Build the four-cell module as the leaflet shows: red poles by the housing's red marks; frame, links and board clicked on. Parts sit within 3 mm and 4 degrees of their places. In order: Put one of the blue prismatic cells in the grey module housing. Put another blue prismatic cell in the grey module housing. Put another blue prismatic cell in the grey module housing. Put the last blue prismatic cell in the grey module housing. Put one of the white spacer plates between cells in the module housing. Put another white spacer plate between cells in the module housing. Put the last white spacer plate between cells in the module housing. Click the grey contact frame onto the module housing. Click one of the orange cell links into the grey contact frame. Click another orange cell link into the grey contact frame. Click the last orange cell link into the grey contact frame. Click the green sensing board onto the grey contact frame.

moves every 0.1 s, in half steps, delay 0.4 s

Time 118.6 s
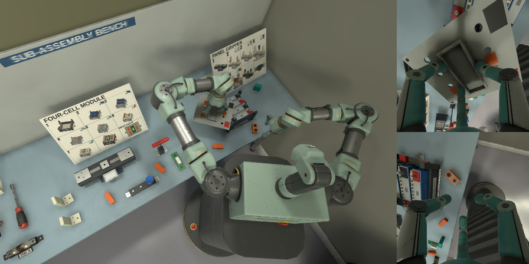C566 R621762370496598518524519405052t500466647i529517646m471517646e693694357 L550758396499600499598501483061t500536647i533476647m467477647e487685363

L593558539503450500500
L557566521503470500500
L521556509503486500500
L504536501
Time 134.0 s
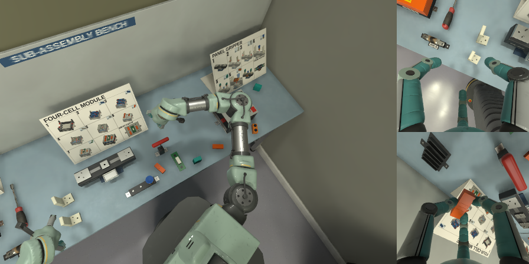C566 R479745375475592531432506427031t500481648i521514648m479515648e562696364 L386746245465592519513485598092t500554647i546473647m454473647e401683164

R556560589468498481500
R542568563480498489500
R528560535
R513538512497500497500
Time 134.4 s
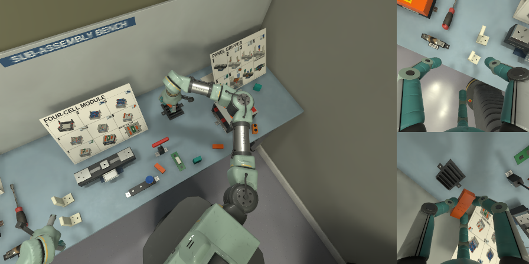C566 R492749396493599512434505425031t500481648i521514648m479515648e564694364 L386746245465592519513485598092t500554647i546473647m454473647e401683164

R506514503501500499500
hold
hold
hold
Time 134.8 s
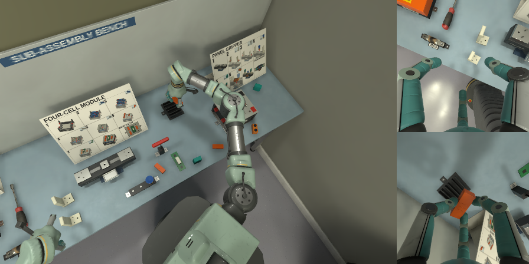C566 R499761406500600500435499424031t500481648i521514648m479515648e557697364 L386746245465592519513485598092t500554647i546473647m454473647e401683164

hold
hold
R501496496
R500496494
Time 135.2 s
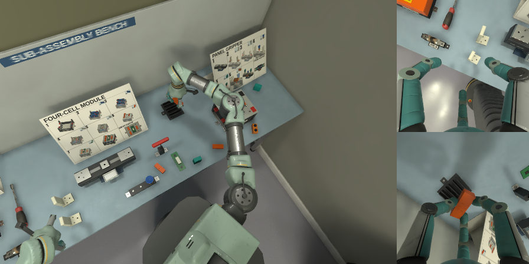C566 R499762406500600500435500424031t500481648i521514648m479515648e556698364 L386746245465592519513485598092t500554647i546473647m454473647e401683164

hold
hold
R500496497
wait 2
B498495494
B493484480
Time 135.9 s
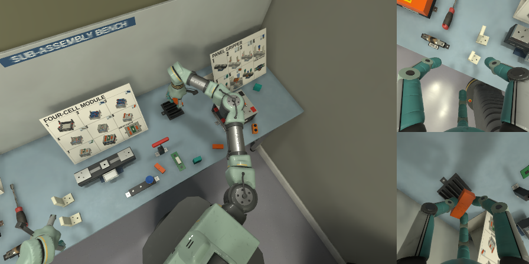C566 R499762406500600500435500424031t500481648i521514648m479515648e557698364 L386746245465592519513485598092t500554647i546473647m454473647e401683164

B486470462
B479459447
B475452438
B474449434
B475451437
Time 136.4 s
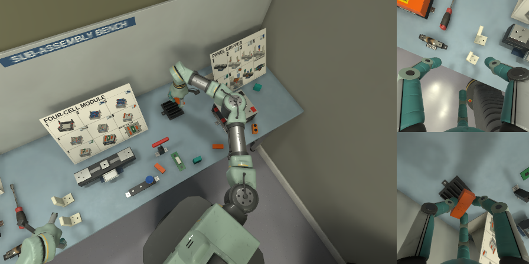C566 R504761407501600501433501425031t500481648i521514648m479515648e562698365 L387747248466592520515484598092t500554647i546473647m454473647e403683168

B479458445
B485469459
B491483477
hold
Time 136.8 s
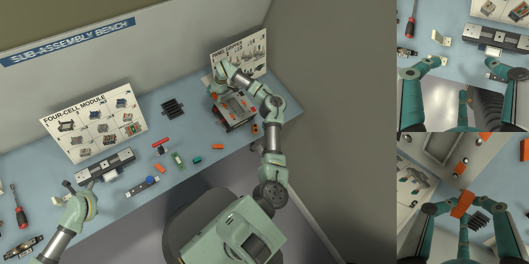C566 R567762419500600500420500440031t500481648i521514648m479515648e618698363 L421745286469592526534485593092t500554647i546473647m454473647e419683206

hold
hold
L507496501
hold
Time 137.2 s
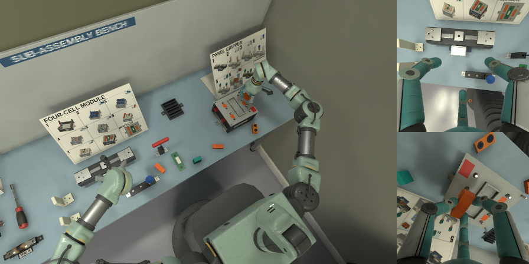C566 R597762418499600500415500448031t500481648i521514648m479515648e637698360 L439745301472592529543485589092t500554647i546473647m454473647e427684218

hold
hold
hold
hold
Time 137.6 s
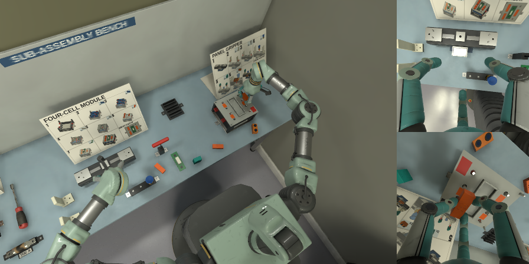C566 R595762418501600500414501448031t500481648i521514648m479515648e637698360 L436746301473592529543485589092t500554647i546473647m454473647e427683219

hold
hold
hold
R503508497
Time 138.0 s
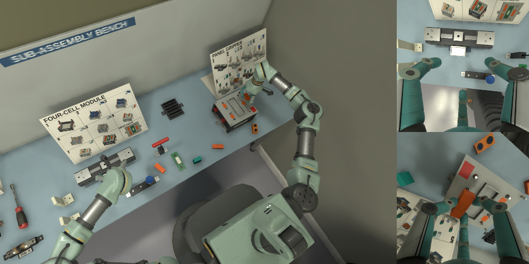C566 R597762418500600500414500448031t500481648i521514648m479515648e637698360 L438745301472592529543485589092t500554647i546473647m454473647e427683219

R500518497500502503500
R498528496
R497530497502502504500
R498528496
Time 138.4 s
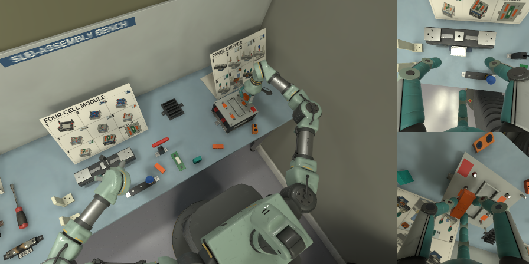C566 R596762418500600500415500448031t500481648i521514648m479515648e637698360 L437746301473592529543485589092t500554647i546473647m454473647e427683219

R500524497500502503500
R500520497
R500516497
R500516497
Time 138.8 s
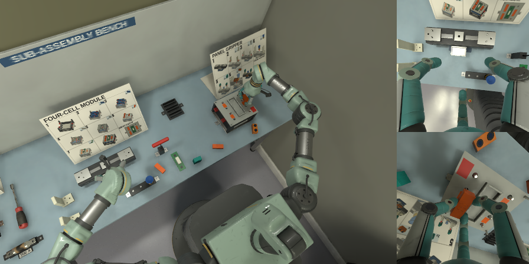C566 R595766418499600500414499449031t500481648i521514648m479515648e637701360 L438746301472592529543485589092t500554647i546473647m454473647e427683219

R500516497
R500518497
R500516497
R501510496
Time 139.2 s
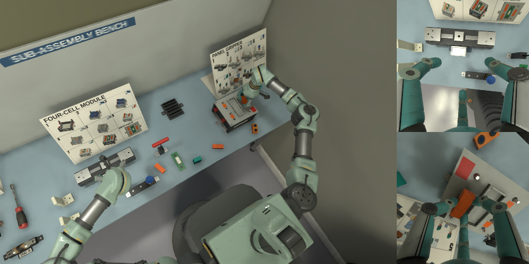C566 R595770418498600500414498450031t500481648i521514648m479515648e637703360 L438746301472592529543485589092t500554647i546473647m454473647e427683219

R501508496
hold
hold
R501500496t500502499i499499499m501498499
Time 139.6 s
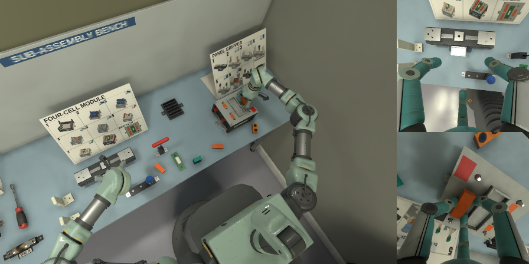C566 R595773418498600500414498450031t500481648i521514648m479515648e637705360 L438746301472592529543485589092t500554647i546473647m454473647e427683219

R501494496t500500501i499500500m500500501
R501484496t500499500i501501500m499501500
R501470496t500499499i502501500m498501500
R497446494503500500500t500498499i504501500m497501499
R490428487506498500500t500491499i507502500m493502499
R464428468516498501500t500486499i510504499m491503499
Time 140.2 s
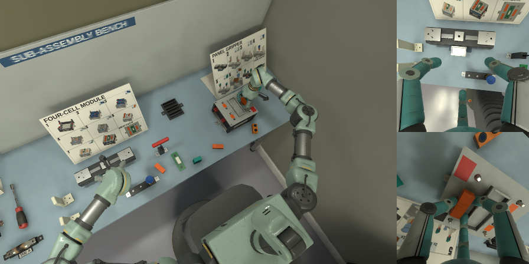C566 R595773418498600500414498450033t500479649i522515648m479515648e637705360 L437746301472592529543485589092t500554647i546473647m454473647e427683219

R438438446527496504500t500490499i506502499m494501499
R416454428538496506500t500495499i502500499
R408470414548494510500t500500499m500499499
R402480406551492513500
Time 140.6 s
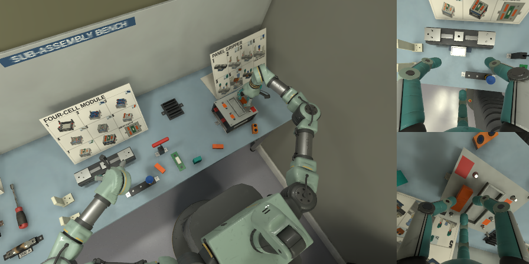C566 R595766418498600501414499449040t500475648i525516648m476517648e638701360 L438746301472592529543485589092t500554647i546473647m454473647e427683219

R393488395540490516500
R386492385526488516500
R380500380509486514500
R381506378500486511500e420514526
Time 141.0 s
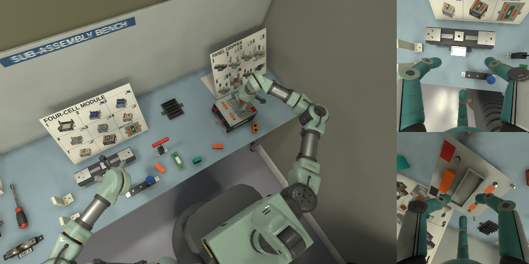C566 R582758408495598522415507448054t500466647i530518647m470518647e645699357 L438746301472592529543485589092t500554647i546473647m454473647e427683219

R383510380495486509500e407512527
R384514381492484509500e394516524
R384520381492484509500e387524519
R383522382492484509500
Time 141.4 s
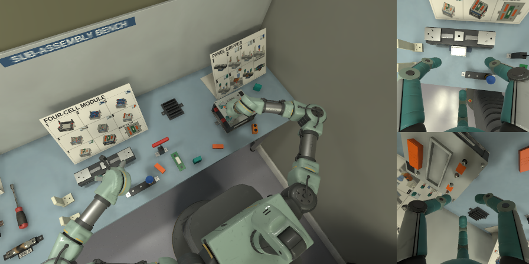C566 R563756390485591539418510444052t500466646i530517647m471517647e642702358 L438746301472592529543485589092t500554647i546473647m454473647e427683219

R383526385492484509500
R382530387492484509500
R380534391492484509500
R377538394492484506500
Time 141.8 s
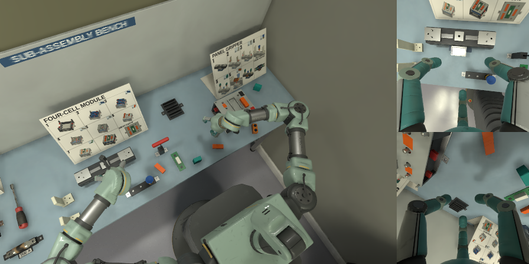C566 R542759370477591534422504437052t500466646i530517647m471517647e625705363 L437746301473592529543485589092t500554647i546473647m454473647e427683219

R373542401484486496500
R372546408477488481500
R378548422472490468500
R390548433472492460500
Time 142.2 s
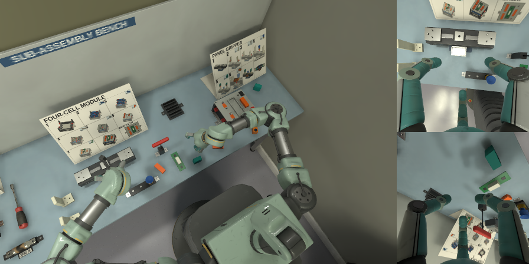C566 R521765350470591528429498430052t500466646i530517647m471517647e602711363 L437746301472592529543485589092t500554647i546473647m454473647e427683219

R400554443475494460500
R406566448481494465500
R423574459487496476500
R451566476493498487500
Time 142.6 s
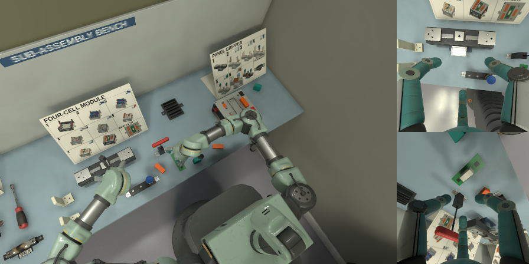C566 R496774333479597512434496425052t500466646i530517647m471517647e569717352 L437746300473592529543485589092t500554647i546473647m454473647e427683219

R481548491
R499526499500500500500
hold
hold
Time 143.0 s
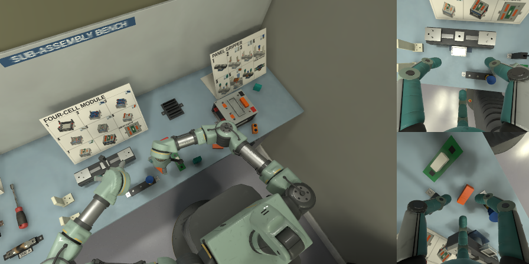C566 R482784325498600501436500423052t500466646i530517647m471517647e552719340 L437746300473592529543485589092t500554647i546473647m454473647e427683219

hold
hold
hold
hold
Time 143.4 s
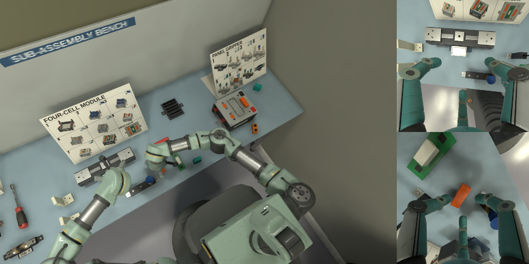C566 R479791323501600500436500423052t500466646i530517647m471517647e548723335 L437746301473592529543485589092t500554647i546473647m454473647e427683219

R507496501
hold
hold
hold
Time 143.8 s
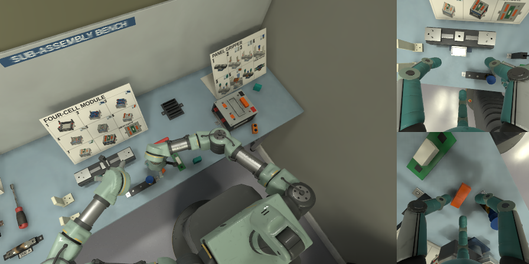C566 R479791323500600500436500423052t500466646i530517647m471517647e548723335 L437746300473592529543485589092t500554647i546473647m454473647e427683219

hold
R503518500
R504538501
R504550501
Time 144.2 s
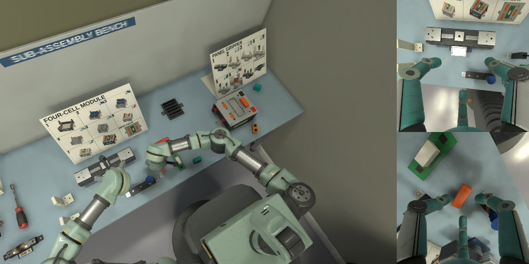C566 R479791324500600500436500423052t500466646i530517647m471517647e548723336 L437746300473592529543485589092t500554647i546473647m454473647e427683219

R504544501
R503528500
R503512500
hold
hold
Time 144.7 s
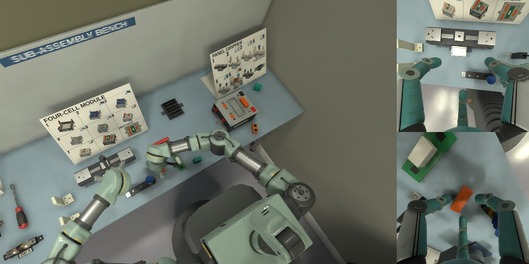C566 R479796324500600500436500423052t500466646i530517647m471517647e548726334 L437746300473592529543485589092t500554647i546473647m454473647e427683219

hold
Rt500514501i490494500m510494500
hold
Rt500515500i491495500
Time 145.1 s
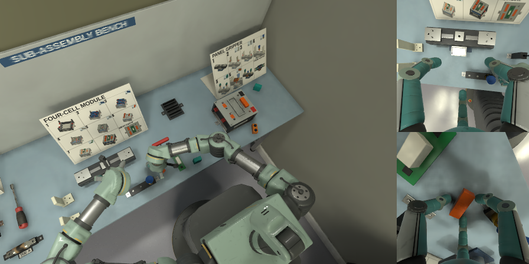C566 R479800324500600500436500423052t500466646i530517647m471517647e548728333 L437746300473592529543485589092t500554647i546473647m454473647e427683219

Rt500511499
Rt500517496i494496499m505496499
Rt500521494i491493497m507493498
Rt500523492i489489496m509489497
Rt500525488i488484494m510485495
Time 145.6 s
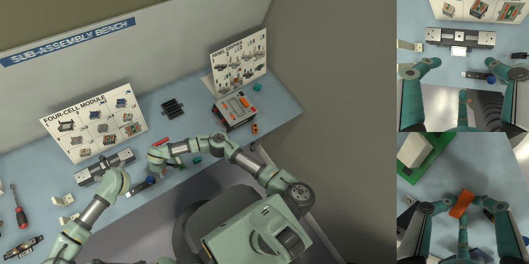C566 R479800324500600500436500423034t500477648i523514647m478514647e548728333 L437746300473592529543485589092t500554647i546473647m454473647e427683219

Rt500525485i489479492m512480492
Rt500523486i490477492m510478492
hold
hold
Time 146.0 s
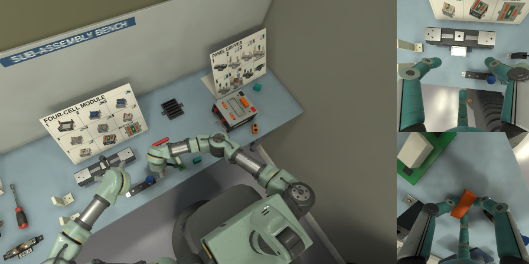C566 R479800324500600500436500423032t500482649i521517648m478517648e548728333 L437746300473592529543485589092t500554647i546473647m454473647e427683219

hold
R506482500500498500500
R506464500
R503426500500492503500
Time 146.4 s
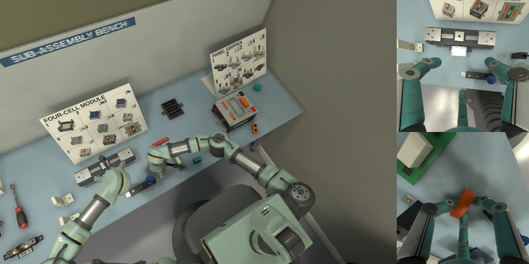C566 R479800324500600500436500423031t500480649i521514648m479514648e548728333 L437746300473592529543485589092t500554647i546473647m454473647e427683219

R503394500502488504500
R503364500504484510500
R506348497506480511500
R510340501509476517500
R516340510512472520500
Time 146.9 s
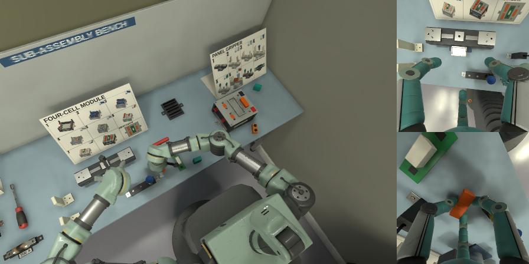C566 R480795324500600500437500422031t500480649i521514648m479513648e549725335 L437746301473592529543485589092t500554647i546473647m454473647e427683219

R533348529519466526500
R552360550526456531500
R571376571535446530500
R582390584542438526500
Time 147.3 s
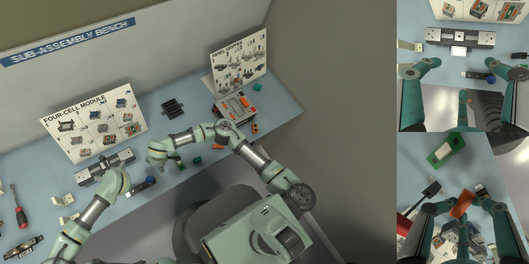C566 R480771324493600503447499415031t500480649i521514648m479513648e552710342 L437746300473592529543485589092t500554647i546473647m454473647e427683219

R590406594545430510500
R594418598547424495500
R594432601545420479500
R596446603543420472500
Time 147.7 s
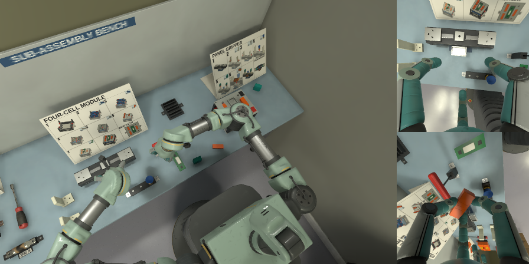C566 R486746332475596513468505405031t500480649i521514648m479513648e565695353 L437746300473592529543485589092t500554647i546473647m454473647e427683219

R597458601540418467500
R598470600540418464500
R598480600539418462500
R598492597539418460500
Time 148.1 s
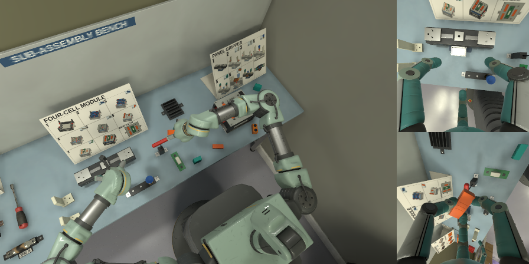C566 R501732349465590525511530405031t500480649i521514648m479513648e587682360 L437746301473592529543485589092t500554647i546473647m454473647e427683219

R600504598536416460500
R603514598533416457500
R607526600527416454500
R608538598520418453500
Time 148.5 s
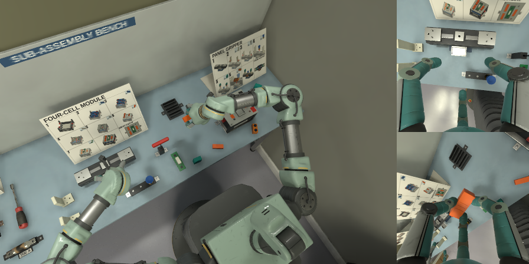C566 R518726367470590530559543432031t500480649i521514648m479513648e605673361 L437746300473592529543485589092t500554647i546473647m454473647e427683219

R605550595505422452500e537506496
R600560590488428452500e507508501
R594570587472434457500
R591584584462438461500
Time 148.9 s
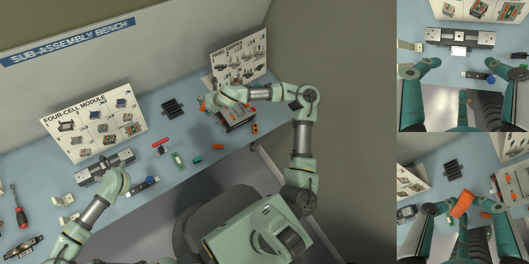C566 R535728384476591535592533479031t500480649i521514648m479513648e620671360 L437746300473592529543485589092t500554647i546473647m454473647e427683219

R584600577463444470500
R575614566468452481500
R556610545480466489500
R539596526490478496500
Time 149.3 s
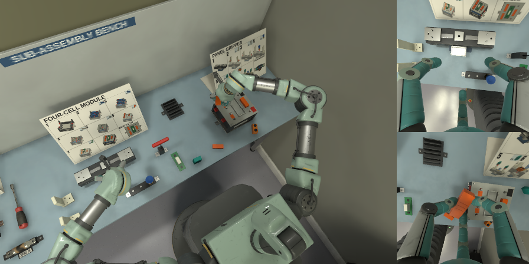C566 R553739400489597523598506521031t500480649i521514648m479513648e624672359 L438746301472592529543485589092t500554647i546473647m454473647e427683219

R519568509497488497500
R509542503500494500500
R503520497
hold
